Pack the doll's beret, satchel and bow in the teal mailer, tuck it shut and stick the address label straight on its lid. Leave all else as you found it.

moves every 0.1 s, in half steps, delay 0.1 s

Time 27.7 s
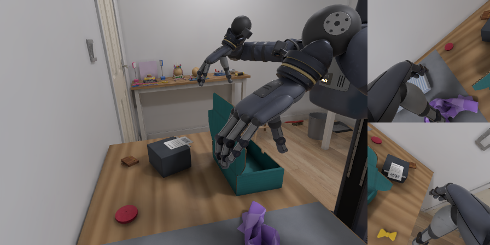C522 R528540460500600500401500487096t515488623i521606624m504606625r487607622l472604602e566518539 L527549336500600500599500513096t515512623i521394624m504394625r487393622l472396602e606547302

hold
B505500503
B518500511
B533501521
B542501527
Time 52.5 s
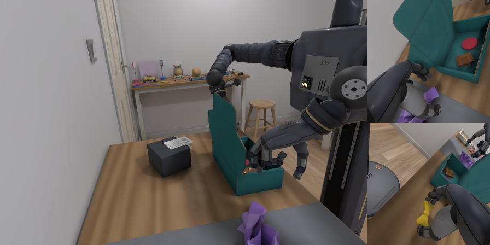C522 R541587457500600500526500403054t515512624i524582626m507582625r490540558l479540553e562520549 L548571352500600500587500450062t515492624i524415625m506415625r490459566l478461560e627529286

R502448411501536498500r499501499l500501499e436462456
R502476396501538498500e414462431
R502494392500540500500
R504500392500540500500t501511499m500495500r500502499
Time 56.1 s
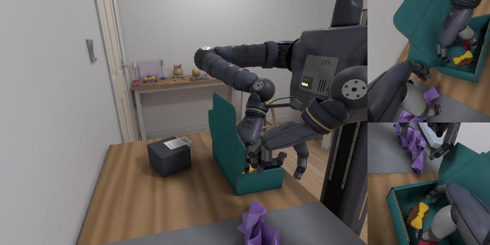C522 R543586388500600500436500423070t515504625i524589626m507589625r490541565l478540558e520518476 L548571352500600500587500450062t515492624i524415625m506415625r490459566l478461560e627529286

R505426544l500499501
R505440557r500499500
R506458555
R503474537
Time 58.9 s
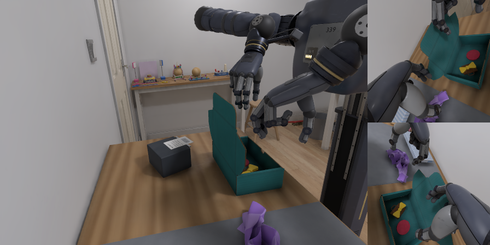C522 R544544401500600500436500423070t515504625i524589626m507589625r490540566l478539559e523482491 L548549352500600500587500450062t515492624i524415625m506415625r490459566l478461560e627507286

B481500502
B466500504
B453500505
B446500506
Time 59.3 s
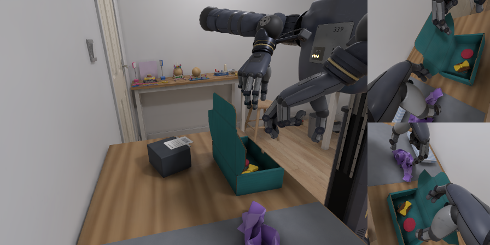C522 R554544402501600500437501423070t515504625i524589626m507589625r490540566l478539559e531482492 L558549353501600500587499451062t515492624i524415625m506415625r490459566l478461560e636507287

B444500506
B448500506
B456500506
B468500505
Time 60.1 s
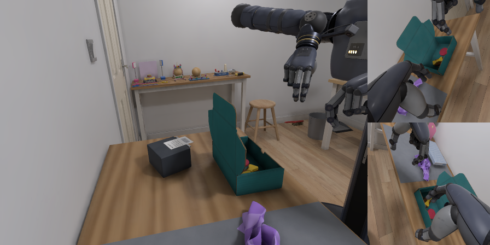C522 R586544407500600500439500421070t515504625i524589626m507589625r490540566l478539559e561482497 L591549359500600500588500453062t515492624i524415625m506415625r490459566l478461560e672506295

hold
hold
hold
hold
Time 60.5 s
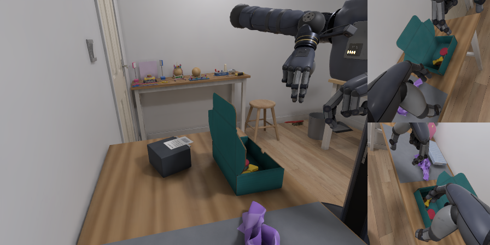C522 R585544407500600500439500421070t515504625i524589626m507589625r490540566l478539559e561482497 L590549359500600500588500453062t515492624i524415625m506415625r490459566l478461560e672507295

hold
hold
R497500503498502499500m499499500 L496500500502498501500t500499500i500501500m500501500
R471502516493510497500t500508500i500491500m499491500 L471498496510490498500t500491500i500509500m500509500
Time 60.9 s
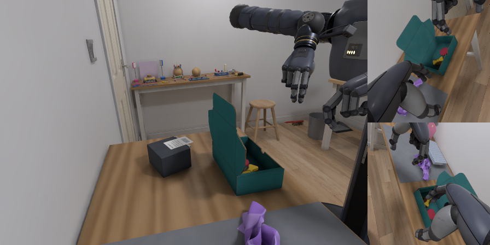C522 R585544407500600500438500421070t515504625i524589626m507589625r490540566l478539559e561482497 L590549359500600500588500453062t515492624i524415625m506415625r490459566l478461560e672507295

R439504530486518492500t500511500i500488500m500488500 L438498492519480497500t500488500i500512500m500512500
R412506542482524487500t500511500i500489500m500488500 L411498489526472496500t500489500i500512500m500512500
R400506548478528486500t500510500i500488500m500488500 L398500488528468495500t500491500i500506500m500505500
R399506549477530488500t500509500i500495500m500495500e535532594 L395498486530468496500t500497500i500504500m500504500
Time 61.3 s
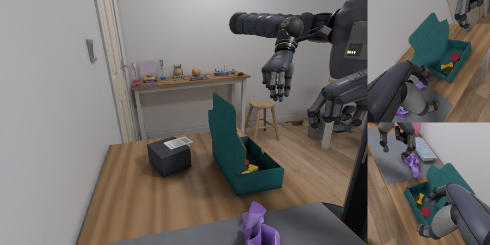C522 R570545414507599488427497432047t515515625i524577626m506576625r490540566l478539559e563487511 L575549357502599516595504469037t515480625i524428626m506428625r490459566l478461560e665511296

R402506548477532488500t500508500i500494500m500495500e537524580 L395498484532466497500t500497500
R403506547477530488500t500502499i500497499 L397500485533466495500t500498499i500503499m500503499
R403508547477530488500t500502500i500498500 L397500485532466497500t500493499i500504499m500504499r500500498l500500498
R400508548477530488500t500503500i500498500 L400502489529466498500t500499500i500499500m501500500r500501500l501500500e441520524
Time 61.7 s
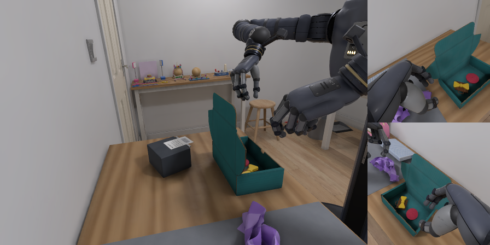C522 R548546423511594469413494451032t515522624i524569625m506570625r490540566l478539559e571494530 L552548355499591540600504495029t515476624i524432625m506431625r490459566l478461560e650519299

R402508548478530486500t500508499i499497500m500497499r500501498l501501498 L409506493526470496500m500499501
R406508544480530487500t500501500i499500500m500501500r500501500l501500500 L428512499521478498500l500500501
R412512535481528489500i500501500m500501500r500500501 L450518504513484499500r500500501
R429516517484522493500 L475512502t500501500
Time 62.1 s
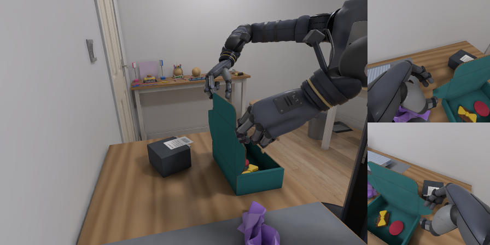C522 R527548433512586451404498473027t515527624i523568625m506569625r490541565l479539559e576499537 L533550354492583555599500515029t515475624i524430625m506431626r490460566l479461560e638524305

R452520500487516494500e490512487 L494504499
R476512494
R495502496498504499500
R501500498500502500500
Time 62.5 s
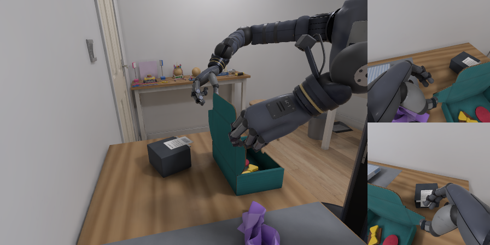C522 R517551433510582443402500482029t515525624i524569625m506569625r490540566l479539559e575501536 L531551355490582556599500517030t515476624i524430625m506431626r490460566l478461560e636525306

hold
hold
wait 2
R502498501
R502500501 L499500502
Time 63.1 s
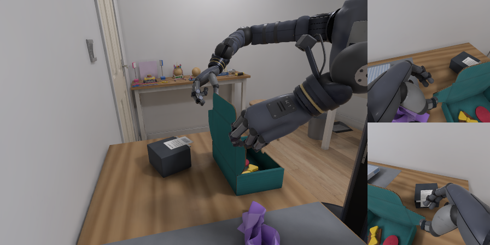C522 R517551433510582443401500483029t515525624i524569625m506569625r490540566l479539559e575501535 L531551355490582556599500517030t515476624i524430625m506431626r490460566l478461560e636525306

R501508494 L498508505
R501518487 L497518512
R502522486 L498522514
R502522486 L497520516
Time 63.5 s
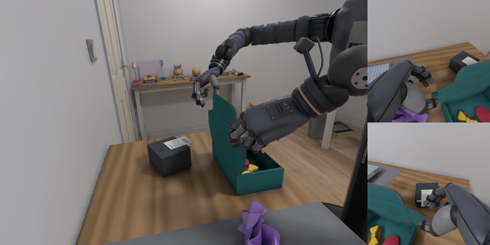C522 R518553432510582443401500483029t515525624i524569625m506569625r490540566l479539559e574502534 L531553356490582556599500517030t515476624i524430625m506431626r490460566l478461560e635526307

R504520486 L497520516
R504520486t500504500i500497500m500497500 L498520514t500497500i500503500m500504500
R501520487t500505500i500495500m500495500 L499520513t500495500i500505500m500506500
R501518487t500505500i500495500 L499518513m500506500
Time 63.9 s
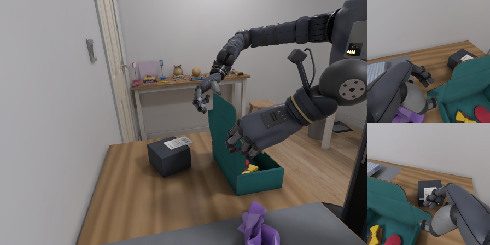C522 R518558429510582443401500483028t515525625i524568625m506569625r490540566l479539559e573505532 L530558359490582556599500517029t515475624i524431625m506431626r490460566l478461560e634528308

R501512492t500505500i500495500m500495500 L499512508t500496500i500505500m500506500
Rt500504500i500495500m500495500 Lt500496500i500505500m500506500
Rt500504500i500495500m500495500 Lt500496500i500505500m500506499
Rt500505500i500495500m500495500 Lt500496500i500505500m500506499
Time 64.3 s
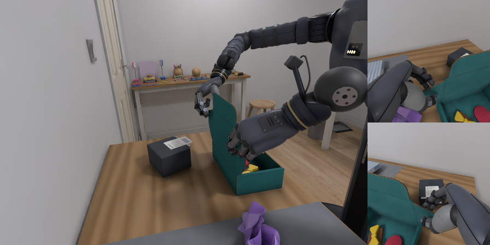C522 R518560427510582443401500483015t515532625i524562625m506562625r490540566l479539559e572507530 L530560361490582556599500517016t515469624i524438625m506440626r490460566l478461560e634529309

Rt500505500i500495500m500495500 Lt500496500i500505500m500505500
Rt499505500i500494500m500495500 Lt500496500i500505500m500505500
Rt499505500i500494500m500495500 Lt500496500i500505500m500505500
Rt500505500i500495500m500495500 Lt500496500i500505500
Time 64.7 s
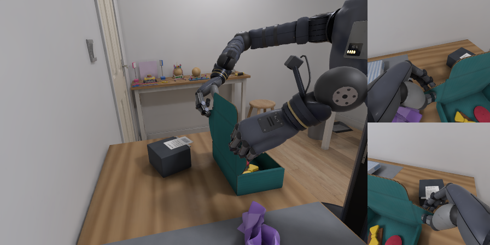C522 R518560427510582443401500483003t515538625i524555626m506556625r490540566l479539559e572507531 L530560361490582556599500517005t515465624i524444626m506446625r490460566l478461560e634529309

Rt501504499i499497499m500499499 Lt500498499i500502499m500501499
Rt501513495i498494497m500496497r500500498l500501498 Lt501489496i499504498m500505497r500499498l501500498
R503500499t502521491i497490495m499492495r500500497l500500497 L500500500502498501500t502481492i498507496m499509494r500500497l501500497
R504500500501506498500t503523490i497488495m499490495r500500497 L502500501501494498500t502479491i497509496m499511494r500500497
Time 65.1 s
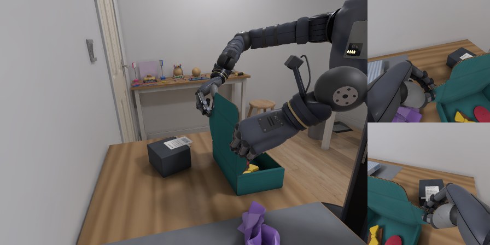C522 R519560427510582443401500483000t515539625i524553626m506554625r490540566l479539559e572507531 L530560361490582556599500517000t515463624i524448625m506448625r490460566l479461559e634529309

R506500501502512496500i497487495m499489495r500500497l501500497 L506500501502488496500r500500497l501500497
R508500501501520494500r500500497 L510500502502478495500r500500497
R513500501500530491500r500500497l501501498e496504494 L514500504501470492500r500500497l500500498
R515498500500538491500r500500497l500500498 L515500506502462490500r500500497l500500498
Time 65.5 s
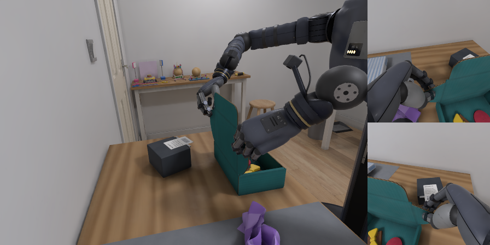C522 R520560427507582443400503492000t515541624i524552626m506554625r490540562l479539555e572508530 L531560361487582556596498526000t515461623i522448624m506448625r490460562l479461556e635530309

R517498497498542490500 L515500506504458491500e499504502
R518500495496542489500i497490495m499488494r500501497l500500498 L516500509506456492500i499507497m499512494r500499497l500499498
R518500493497540488500 L514500513508458492500
R517500490496540489500 L512500516510460493500t504481492m498514492l500499498
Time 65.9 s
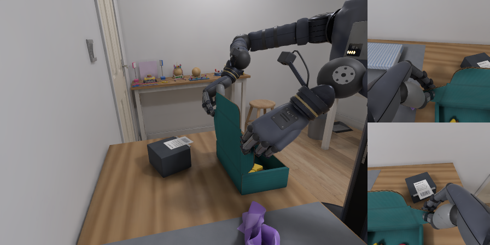C522 R522560427495581441403510523000t513541624i523551625m507555626r490540559l479540553e570510527 L534560362475582552583491555000t514461623i522449624m507447625r491460559l479461553e636531309

R517500486493540490500i498491496m498487493r499501499l500501499 L512500518510460493500r499499499
R518500484491540490500e482508461 L510500522510458491500
R518502484491540490500t507521491m497485492r500501499l500501499 L509504524512458492500t508482493i499506498r499499499l500499499
R515502480490540489500 L509504524511458494500t508481493i499507497m502513494r500499499
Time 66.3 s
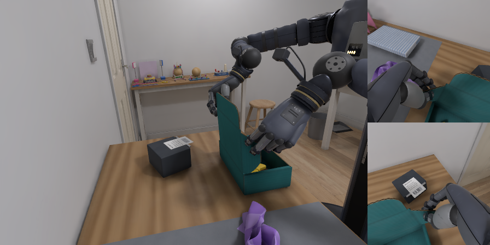C522 R525560426483579442416519551000t513542624i523551625m509556626r490541557l479541552e567513520 L536560364463580547561483577000t512460623i523449624m503447625r490459557l479460552e632535312

R513502480489538491500 L507504523509460495500e468516532
R513502482490536493500t508520491m496483491r499502499l500501500 L506506522508462497500i498509496m503509495r500499499e468514534
R513502482491534496500 L506506522505462498500t504478491m503508496
R513502482489532500500 L507506523504464502500
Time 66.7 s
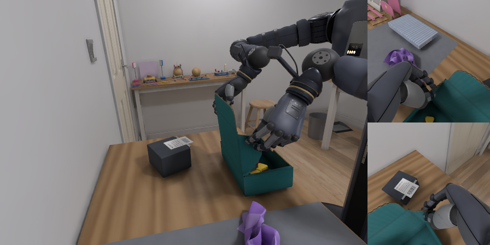C522 R528560424470577443436528572000t513542624i524551625m509556625r490542556l478541551e564516512 L537560367451578539534476591000t516462624i524447625m503449624r490458556l478459551e626539319

R513504482490532502500 L507506525504466506500t502479491m500511494
R514506484491528505500e501538463 L508506521503470508500
R515506487490522509500t507523490m496486493e515566472 L511506520502476510500
R517508490490514513500e525578483 L513506519501482513500m496513493
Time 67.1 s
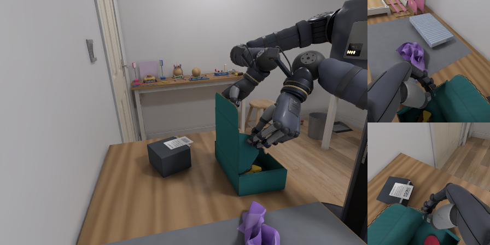C522 R529561421455572448454532583000t515540624i524552625m509554625r489543556l478542551e564522504 L539561370439575525509475597000t516461624i524448625m509447625r490457556l478459551e622543326

R520510494491508516500e529572489 L514508517498488514500
R522512494490504517500e532568497 L518514514496492518500
R524516495491500520500e537566501 L520518513495492522500
R524520495492498523500e539560506 L521520512493492521500e528540517
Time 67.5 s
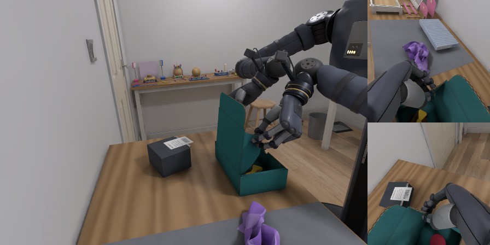C522 R533562421443563448458533585000t515540624i524552625m509554625r489543556l478542551e570537501 L542562372427567515500478597000t515461624i524447625m503448625r490457556l478459551e623547329

R523522497492496523500e539554511 L521522512494494519500e533548524
R523524497492494518500e539548515 L519526511493496516500e533542519
R521526498493494516500e538542517 L519528511494496515500e528534517
R521528498492494512500t508524490i498491497e540540518 L518530508495494511500e525530518
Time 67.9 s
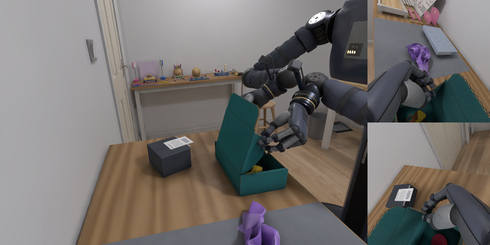C522 R538565422433550444453530583000t515539624i524552625m509555625r489543556l478542551e578549504 L546565373417555506497483599000t516461624i524448625m503449624r490457556l478459551e629556333

R519530497493492510500e540538518 L516530509494494508500e524528519
R515532496493492510500i498492497m495484492e540534518 L514532508494494508500t501480492m502510495e522526519
R515532496496492509500e539532515 L512532508495494507500e522526519
R512534497497494507500e542532514 L510534507495496507500e523524521
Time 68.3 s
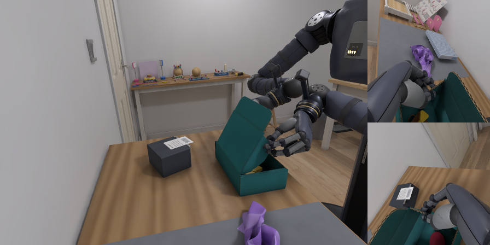C522 R542569423430539440447528580000t515539625i525551625m510555625r489543556l478542551e586557507 L550569374411546499492487599000t516461624i524448625m503449625r490457556l478459551e634561336

R510534498497494507500e544530515 L508536506495496507500e524524519
R509536500499492508500e546530516 L506538507495496507500e523522521
R509534500499492508500t508521492i497494498m495485492e548528515 L504536506495494507500e521520522
R507532499499492508500t503508497i499498499m498495497e546524514 L503534503493496506500e519518522
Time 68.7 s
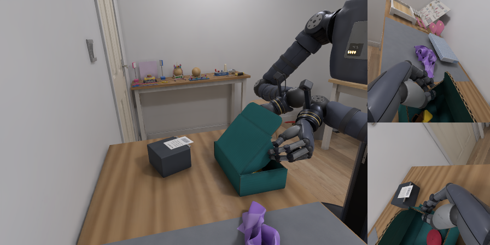C522 R544574423428532438443525578001t515538625i525552625m510555626r489543556l478542551e595564510 L553574374408539493489490599000t516461624i524448625m504449625r490457556l478459551e639566340

R507530499499492506500t500499500i500500499m502500500e543522512 L503532503494496504500t499481492m501512493e520518520
R505524498500494504500t500499500i501502500m503501500e535516509 L500526504497498503500e516516518
R503514497t500498500i500502500m501503500e522510505 L498520504497500501500e513512515
R501508498t500497500i500503500m501504500 L499512502498500499500m497510494
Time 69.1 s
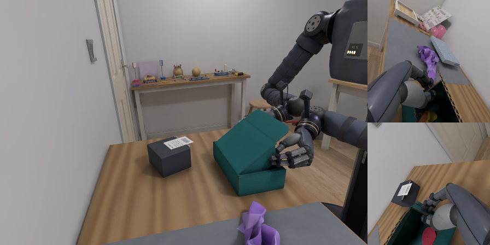C522 R546579423428527436440522577005t515535625i526554626m509557626r489543556l478542551e604568511 L555578375406533488485493599000t516461624i524448625m509449625r490457556l478459551e643570344

R499504497500498500500t500491500i500512500m500510499r500499502l500500502
Rt500493499i500514499m498508499r500498506l501498505
Rt500496499i498510499m498504499r500499504l501497505
Ri498502500m498500500r500498506l501498505 Li498508497m496512493
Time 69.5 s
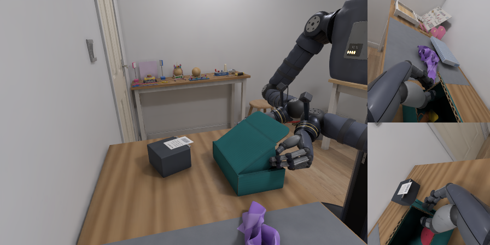C522 R546580423429527435439522576022t515529625i526565625m509566625r490542558l478541553e606569512 L555579375406533488485494599000t516461624i524448625m509448625r490457556l478459551e644571345

Ri499498500l500500503
Ri500497500m499499500l500500502
Ri500498500r500500502l500500502
R508498501r500500502 Lm502513492
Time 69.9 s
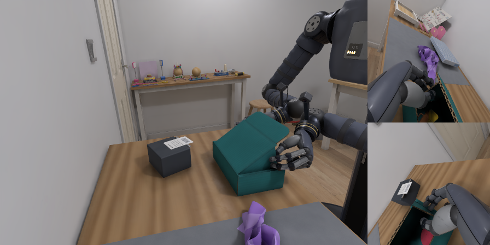C522 R546580423429527435439522576023t515528624i524566625m507566625r490540564l478539558e606569512 L555579375406533488485494599000t515461624i524448625m503448625r490457556l478459551e644571345

R524490504l501500501e530512502
R538486508e549520504 L499506502
R542484510e553520504 Lm496511494
R533484519500502500500e554518506
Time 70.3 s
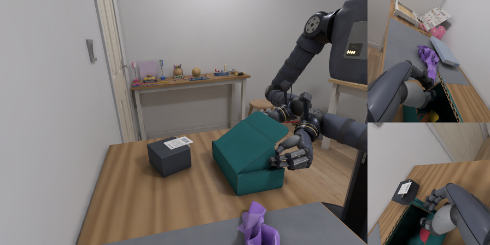C522 R551578424429527435439522576023t515528624i524565625m507565625r490540566l479539560e611571512 L554580375406533488485494599000t517461624i524448625m509448625r490457556l478459551e644571345

R513482539500506496500e555512514
R493480556503508493500e549504522 Lt499481492i498507497m500513492
R477478562509502489500e520490535
R462470555519490487500e474472548
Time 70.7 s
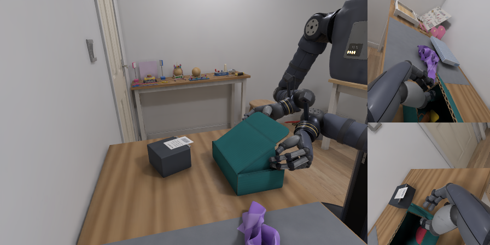C522 R554574432428530438442523578023t515528624i524565625m507565625r490540566l479539560e623574516 L554580375406533488485494599000t515461624i524448625m505448625r490457556l478459551e644571345

R449460541533472484500e432452555
R441454529543460482500e408436553
R440454517545454483500e405426546
R443456510543452482500e410420535
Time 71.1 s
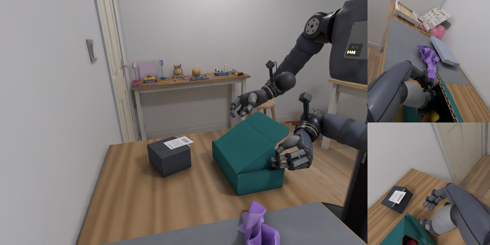C522 R544567441444552436430513571023t515528624i524565625m507565625r490540566l479539560e611564527 L555580375406533488485494599000t516461624i524448625m507448625r490457556l478459551e644571345

R444458504542450479500
R446466489535448476500t500492500i500508500m500508500
R451478467525444474500t500484500i500517500m500517500
R458488446511442470500t500483500i500517500m500517500
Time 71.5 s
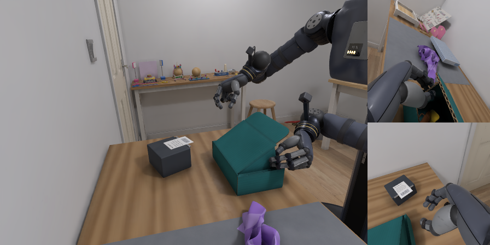C522 R533559442478578441410508543026t515526624i524567625m507567625r490540566l479539560e592547531 L555580375406533488485494599000t516461624i524448625m507448625r490457556l478459551e644571345

R467502426498444464500
R474512412491446461500
R474516405488446462500
R477522409489450465500
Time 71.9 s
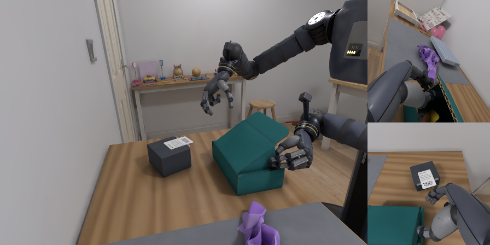C522 R527558427524578443405531502059t515510624i524584625m507584625r490540566l479539560e578541519 L555580375406533488485494599000t516461624i524448625m507448625r490457556l478459551e644571345

R483530416494456469500
R490538428499462478500
R495544443503470484500
R496546455506478487500
